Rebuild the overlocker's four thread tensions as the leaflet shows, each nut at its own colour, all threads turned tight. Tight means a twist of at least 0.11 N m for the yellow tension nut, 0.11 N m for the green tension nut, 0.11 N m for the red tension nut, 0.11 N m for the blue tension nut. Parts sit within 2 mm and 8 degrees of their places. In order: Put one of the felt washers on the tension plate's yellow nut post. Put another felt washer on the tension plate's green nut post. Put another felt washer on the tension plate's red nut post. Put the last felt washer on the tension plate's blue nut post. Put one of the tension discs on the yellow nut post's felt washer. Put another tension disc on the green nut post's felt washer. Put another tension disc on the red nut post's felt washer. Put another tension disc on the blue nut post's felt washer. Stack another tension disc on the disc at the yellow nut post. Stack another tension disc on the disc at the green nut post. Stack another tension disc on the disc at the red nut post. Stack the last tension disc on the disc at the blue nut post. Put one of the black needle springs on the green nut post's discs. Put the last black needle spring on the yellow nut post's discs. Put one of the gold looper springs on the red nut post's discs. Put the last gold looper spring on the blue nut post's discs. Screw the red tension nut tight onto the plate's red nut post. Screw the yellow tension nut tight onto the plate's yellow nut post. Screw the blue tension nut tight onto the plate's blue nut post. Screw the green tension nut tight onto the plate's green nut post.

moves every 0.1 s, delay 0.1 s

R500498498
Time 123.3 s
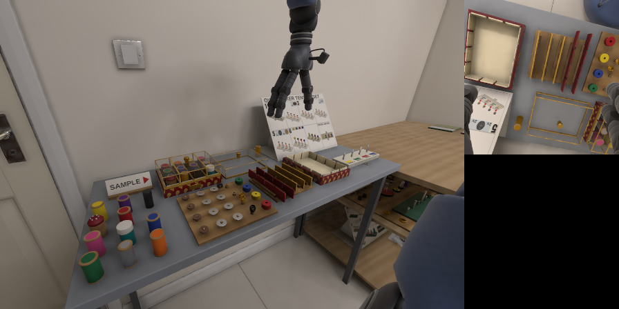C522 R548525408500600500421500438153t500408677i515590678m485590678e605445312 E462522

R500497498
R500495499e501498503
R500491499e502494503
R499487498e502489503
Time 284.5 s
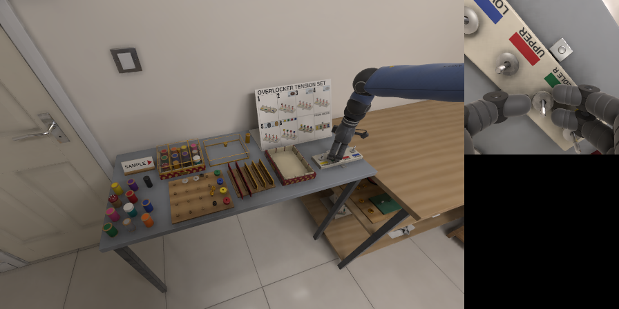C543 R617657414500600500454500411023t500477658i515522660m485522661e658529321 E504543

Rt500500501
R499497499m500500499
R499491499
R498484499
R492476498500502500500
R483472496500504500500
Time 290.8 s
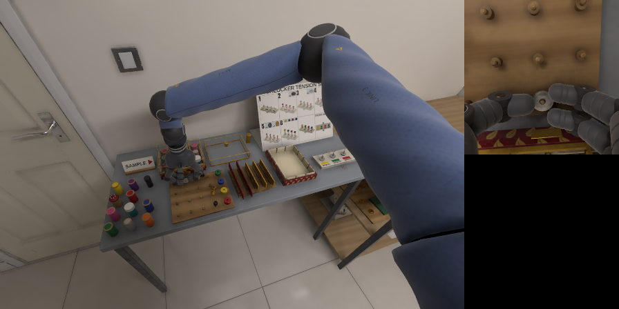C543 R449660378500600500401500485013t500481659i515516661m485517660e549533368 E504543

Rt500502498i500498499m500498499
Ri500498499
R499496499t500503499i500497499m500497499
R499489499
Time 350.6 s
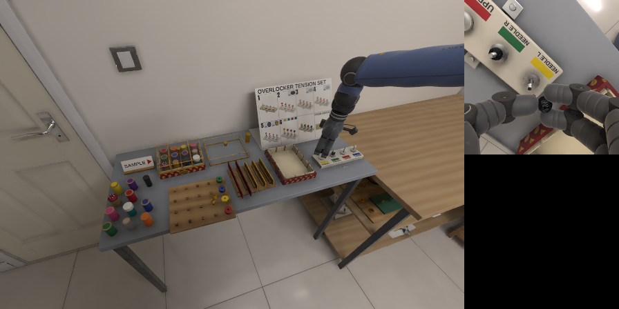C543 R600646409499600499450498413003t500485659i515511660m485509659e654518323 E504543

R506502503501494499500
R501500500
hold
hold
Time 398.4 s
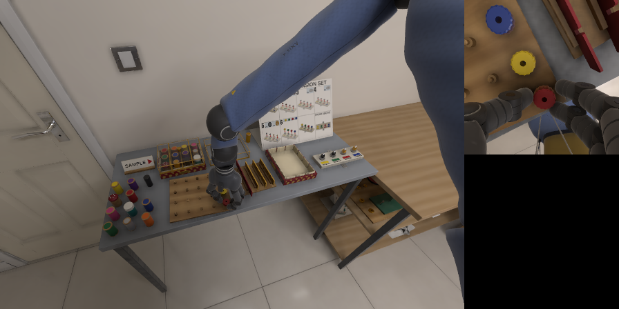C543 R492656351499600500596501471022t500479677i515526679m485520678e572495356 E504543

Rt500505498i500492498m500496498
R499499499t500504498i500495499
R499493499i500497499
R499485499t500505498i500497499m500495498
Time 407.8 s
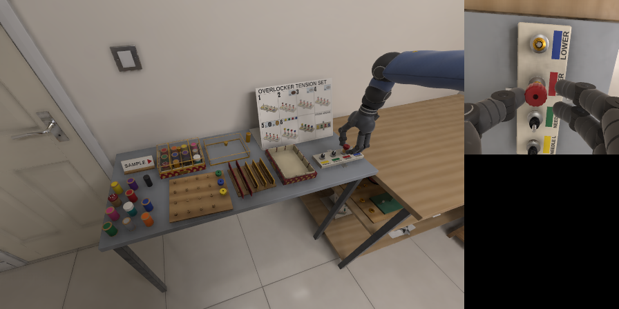C543 R634645416500600500530500405036t500467678i515526678m485525678e663527314 E504543

R507498469t500507499
R485497472t500509498
R469497484t500507498
R468498506t500501500
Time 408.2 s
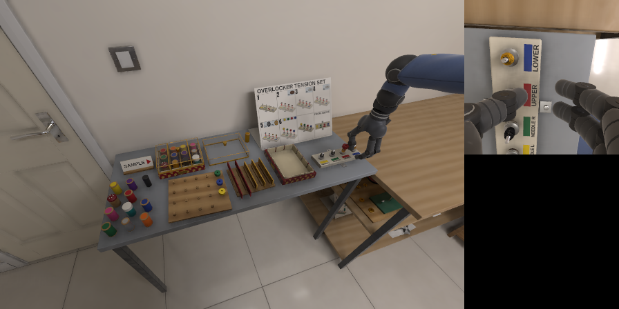C543 R634645407500600500529500404027t500476676i515526678m485525678e667528309 E504543

R478500522
R496500527t500496501e482498523
R514500524t500493502e487501517
R527499511t500493502e499503502
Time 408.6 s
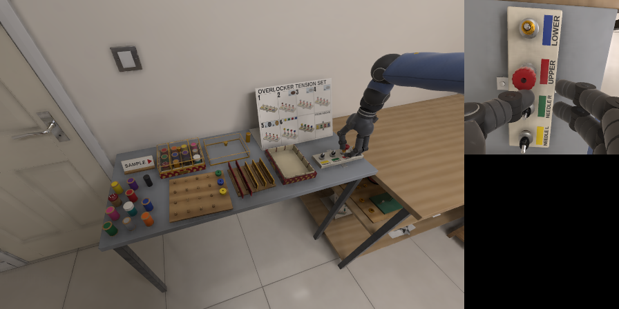C543 R628645414500600500530500405028t500475676i515526678m485525678e662527317 E504543

R531500495e508504491
R521499479
R507498469t500507498
R486497472t500509498
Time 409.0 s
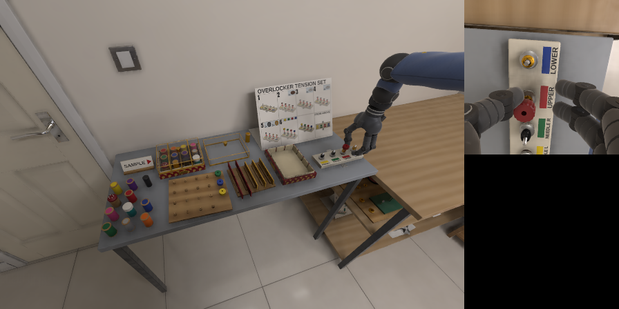C543 R637646412500600500529500404038t500465678i515526678m485525678e667528309 E504543

R468497483t500510498
R466498505
R477500522
R496500528t500496501
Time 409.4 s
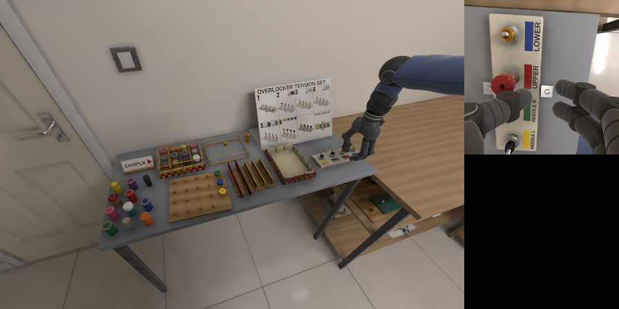C543 R628646409500600500529500404024t500480675i515526678m485525678e665528314 E504543

R514500523t500493502e488500515
R528499510t500493501
R531499495t500499500
R521499479
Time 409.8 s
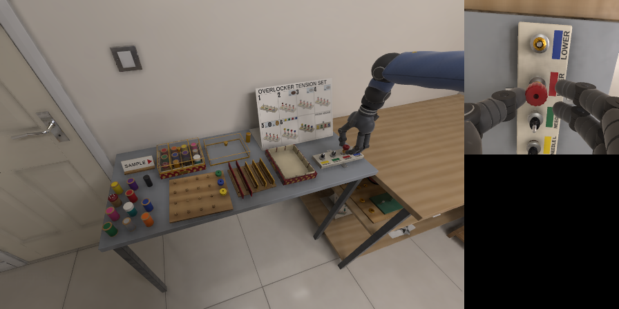C543 R634646416500600500530500405036t500468677i515526678m485525678e663527315 E504543

R506498468t500506499
R484498467t500508498
R466497476t500509498
R462497503
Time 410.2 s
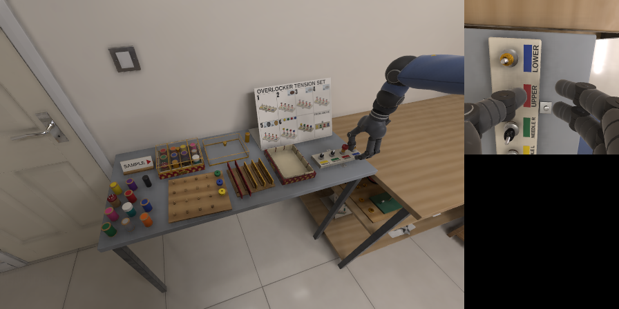C543 R633646406500600500529500404029t500474676i515526678m485525678e668528308 E504543

R472499527t500500501e476498532
R495500536t500498501m500501500
R515499532500498500500
R517498517501492500500t500498500
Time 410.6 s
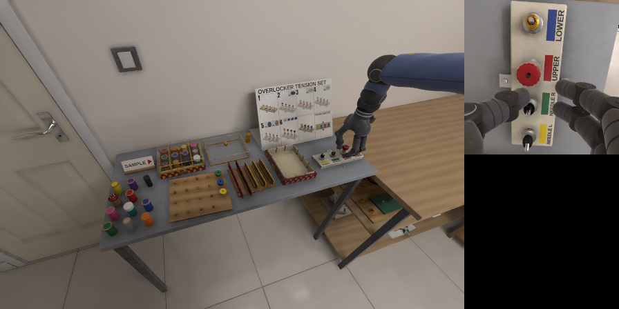C543 R627646416501600499530499405029t500474676i515526678m485526678e661527318 E504543

R507497504501487500500
R500497498501490500500
hold
R498499499500499499500
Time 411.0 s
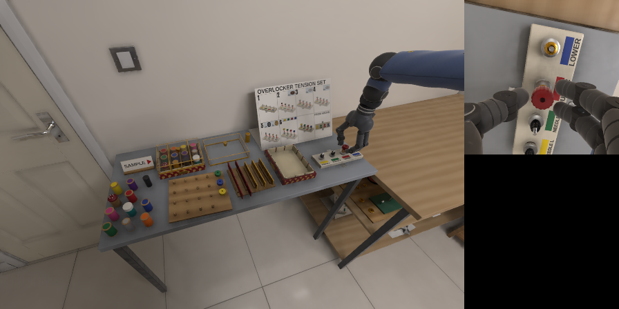C543 R630646419500600500542500409031t500473676i515526678m485526678e660527319 E504543

hold
Rt500504500i500497500m500496500
R500498499500501500500i500496500m500495500
R500498499500502500500t500505500
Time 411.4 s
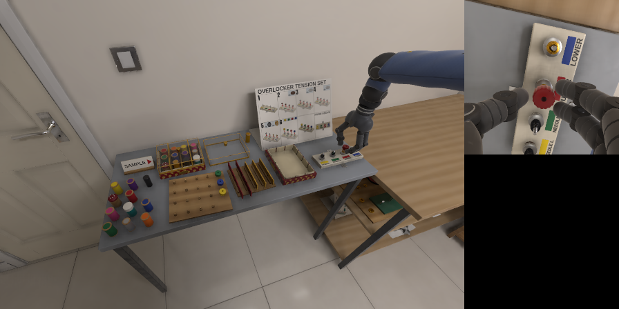C543 R630646419501600500542499409028t500474676i515525678m485525678e659527319 E504543

R499498499500503500500t500504500i500496500m500495500
R499498499500505500500t500504500i500496500m500495500
R499498499500512500500t500499500
R499498499500520500500i500496501m500501500
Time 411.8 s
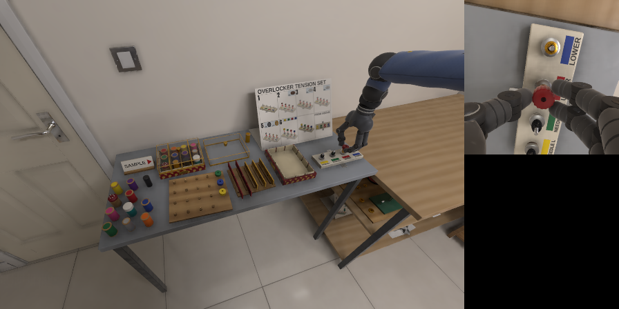C543 R630646419500600500537499407020t500478677i515520678m485519678e660528319 E504543

R499498499500530500500t500504499i500499500m500498499e500508502
R500498500500538500500t500511497i500496498m500495498
R500498500500541500500t500515495i500492497m500490497
R499499499500542500500t500514495i500491497m500490497e500508502
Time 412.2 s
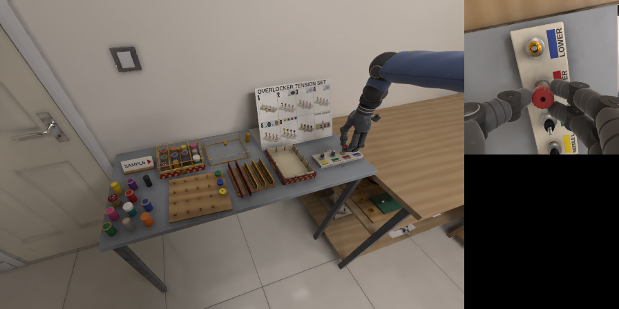C543 R630646419500600500491500400018t500479676i515520678m485519678e661531319 E504543

R499498499500543500500i500489496m500489496e497498503
R499498499500543500500t500513495i500490496
R499498499500543500500m500490497e499507503
R500498499500543500500e500505501
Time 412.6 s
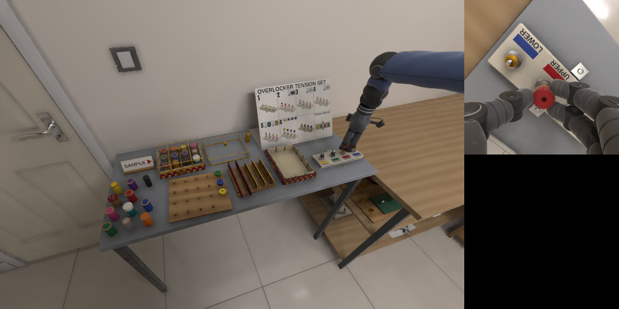C543 R631646419500600500435500424016t500479676i515518677m485518677e661531319 E504543

R499498499500543500500t500511496i500493498m500492498e497498503
R499498499500543500500t500512495i500492497m500490496
R499498500500543500500t500513495i500492497m500489496e499507503
R499498500500541500500e498502503
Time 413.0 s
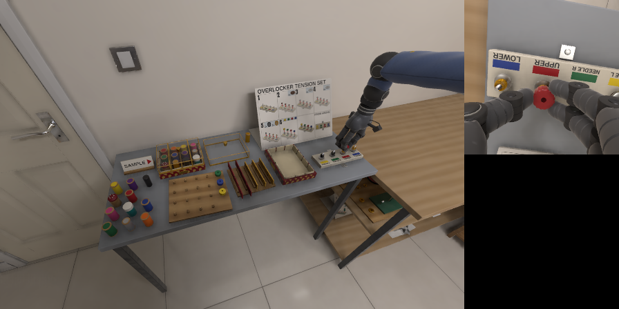C543 R631646419500600500403500476016t500480676i515518677m485519678e661531319 E504543

R499498500500532500500m500488496e496496504
R499498500500522500500
R499498499500516500500
R499498499500497500500
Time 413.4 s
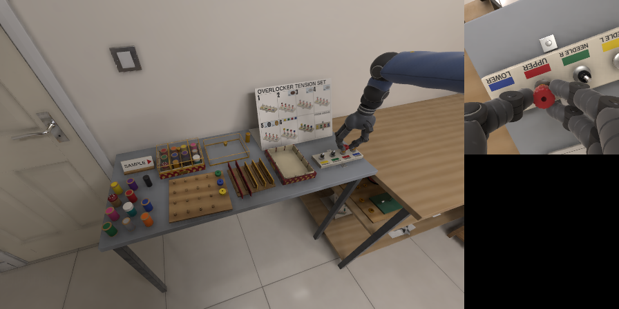C543 R631646419500600499401500517016t500480676i515519677m485517677e661530318 E504543

hold
hold
hold
hold
R499498498500504500500
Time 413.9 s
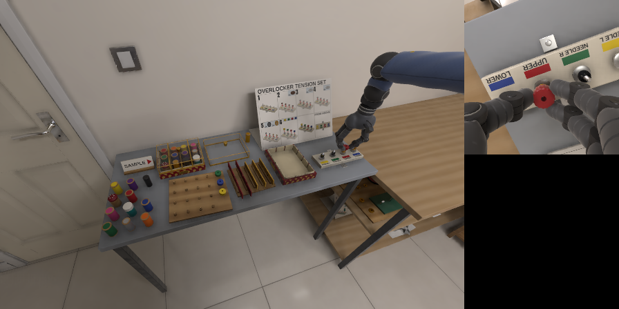C543 R631646419500600499401500511015t500480676i515519677m485516677e661530319 E504543

R499498498500508500500
R499498498500511500500
R499498498500512500500
R499498499500498500500
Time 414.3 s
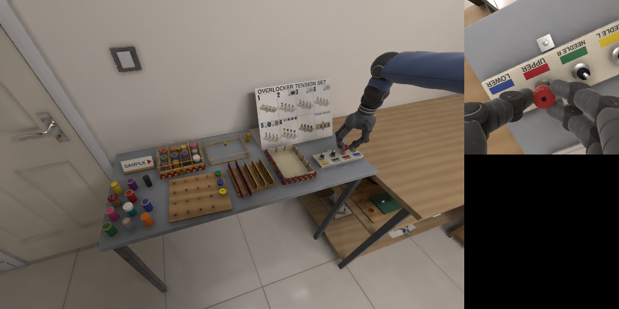C543 R631646419500600499402500522016t500480676i515519677m485517678e661531318 E504543

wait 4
Rt500510496i500493498m500492497
Rt500504499i500497499m500497499
Rt500499500i500501500m500501500
Rt500498500i500502500m500502500
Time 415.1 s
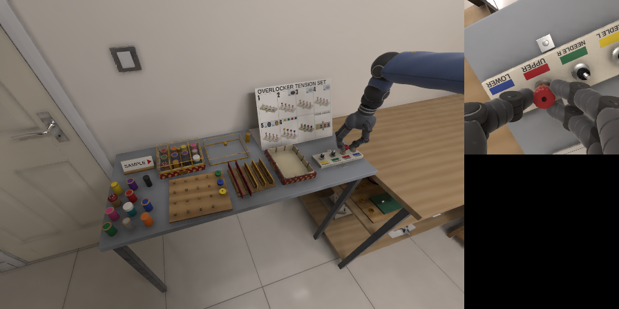C543 R631646419500600499402500518017t500479676i515519678m485518678e661531318 E504543

Rt500497500i500503500m500503500
Rt500496500i500504500m500504500
Rt500495500i500505500m500507500
Ri500505500
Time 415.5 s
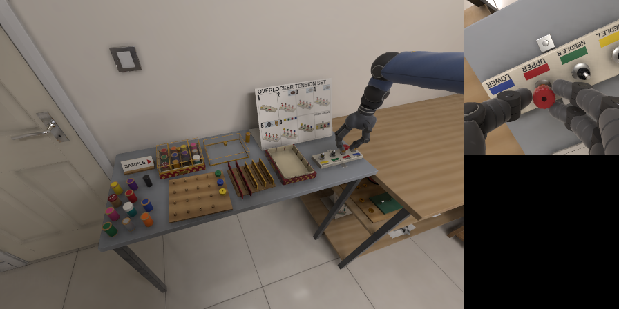C543 R631646419500600499402500518025t500475676i515523678m485521678e661531318 E504543

Ri500502500
hold
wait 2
R499497499
R499491499
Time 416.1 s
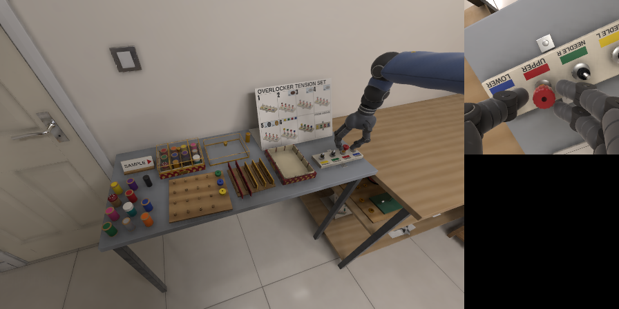C543 R631646419500600499402500518032t500472676i515526678m485526678e661531318 E504543

R497485498
R487481495500496500500e498489499
R474482490500490500500e493479502
R460487485500482499500e492477502
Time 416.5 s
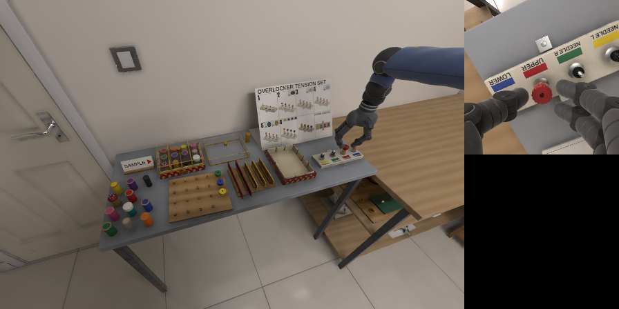C543 R628641417499600499401500515032t500472676i515526678m485526678e660525317 E504543

R452494480500475499500e493487504
R448498479500471500500e493494506
R447499479500470501500e492494507
R447499479500470501500
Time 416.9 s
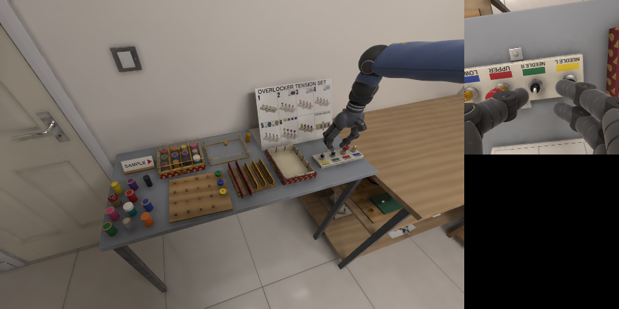C543 R609639410501600500402501478032t500472676i515526678m485526678e658519319 E504543

R447499479500470500500
R446498479499470500500
R446498479499470500500e483493515
R447498479500470501500e483492514
